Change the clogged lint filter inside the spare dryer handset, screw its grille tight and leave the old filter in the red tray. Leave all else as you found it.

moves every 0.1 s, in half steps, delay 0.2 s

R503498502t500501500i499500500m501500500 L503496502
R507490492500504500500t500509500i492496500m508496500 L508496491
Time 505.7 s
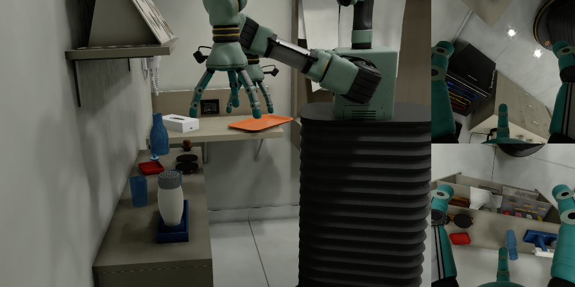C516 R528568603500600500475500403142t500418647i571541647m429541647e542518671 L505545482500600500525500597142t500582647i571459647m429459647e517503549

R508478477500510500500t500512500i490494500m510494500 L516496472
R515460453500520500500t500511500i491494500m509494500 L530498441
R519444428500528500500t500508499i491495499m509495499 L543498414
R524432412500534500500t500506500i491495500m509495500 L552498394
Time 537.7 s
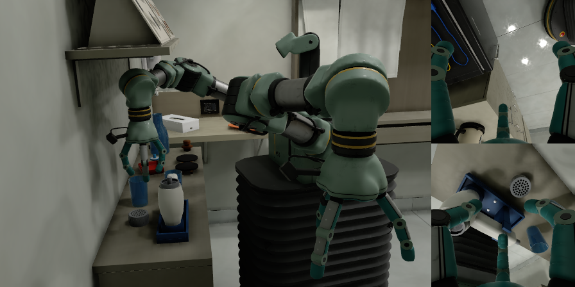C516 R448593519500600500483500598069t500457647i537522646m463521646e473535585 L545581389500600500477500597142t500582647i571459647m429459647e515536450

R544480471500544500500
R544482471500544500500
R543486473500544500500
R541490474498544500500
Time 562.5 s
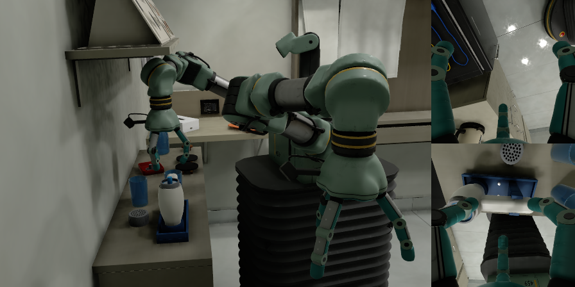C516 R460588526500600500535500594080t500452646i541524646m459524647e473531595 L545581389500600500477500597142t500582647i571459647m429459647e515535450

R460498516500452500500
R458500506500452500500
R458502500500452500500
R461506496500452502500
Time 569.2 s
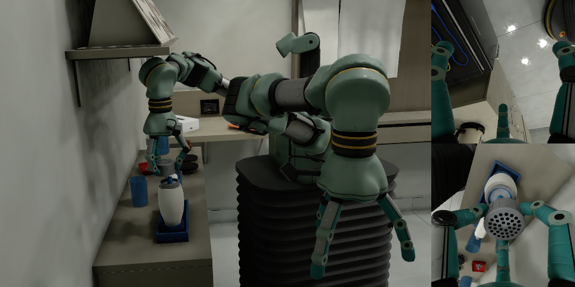C516 R463587508500600501400500496050t500469645i530517646m471517646e480530577 L545581389500600500477500597142t500582647i571459647m429459647e515535450

R501498504498448498500
R503498504500448500500
R502496502500446500500
R502496502500458502500
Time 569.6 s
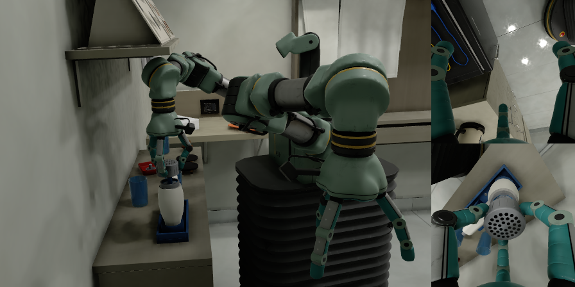C516 R464587507500600500407500464050t500469645i530517646m471517646e480530576 L545581389500600500477500597142t500582647i571459647m429459647e515535451

hold
hold
R503498504500498500500m539479476
hold
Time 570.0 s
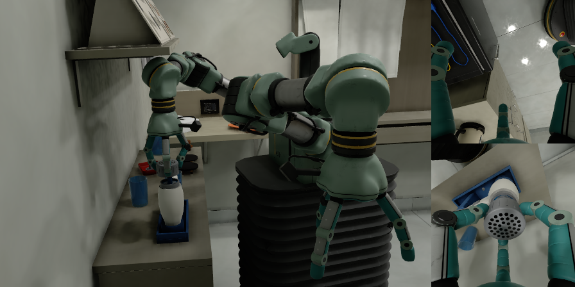C516 R464587507500600500419500441050t500469645i530517646m471517646e480530576 L545581389500600500477500597142t500582647i571459647m429459647e515535450

hold
hold
R505502503501500504500
R507506503499500506500
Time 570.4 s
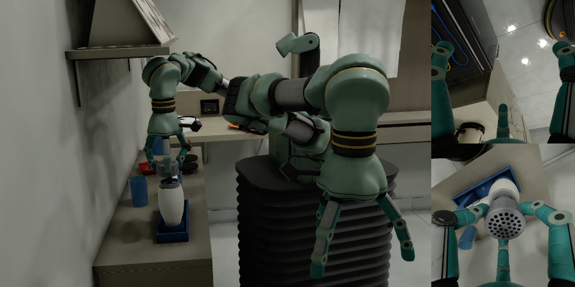C516 R465587507500600500420500440050t500469645i530517646m471517646e480530576 L545581389500600500477500597142t500582647i571459647m429459647e515535450

R508508503499500510500
R508508503498500510500
R508508503499500510500
R508508503499500510500
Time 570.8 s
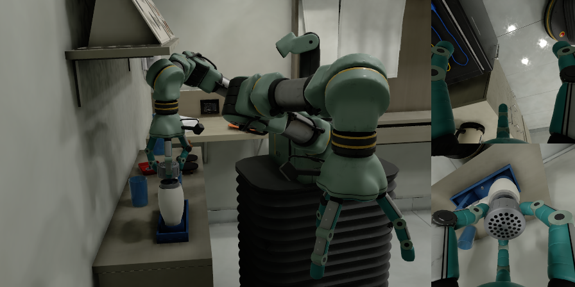C516 R465588507496600500420497440050t500469645i530517646m471517646e480530577 L545581389500600500477500597142t500582647i571459647m429459647e515535450

R508510503499500510500
R508510503498500510500
R507510503
R505508503499500506500
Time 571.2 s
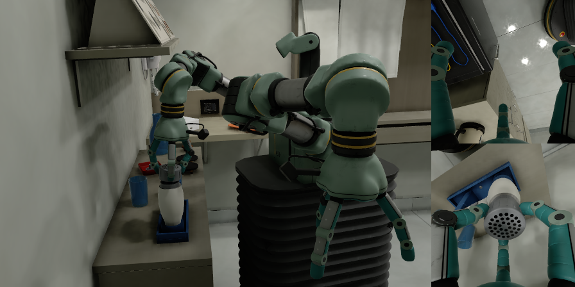C516 R466590507490599500420491440050t500469645i530517646m471517646e480529577 L545581389500600500477500597142t500582647i571459647m429459647e515535450

R501506504t500529486i460479475
R496504503
R492502503501500494500
R492502501500500488500
